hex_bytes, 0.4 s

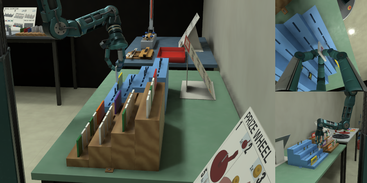R -95 364 1518, 1 100 3, -40 -3 92, 8, tips 0 -13 152, 11 6 151, -10 6 152. Base. Camera 519, 0 30 95, 100 1 0

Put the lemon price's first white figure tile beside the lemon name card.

73CAB29F6800800800FFF800800800800800800800800800800800800
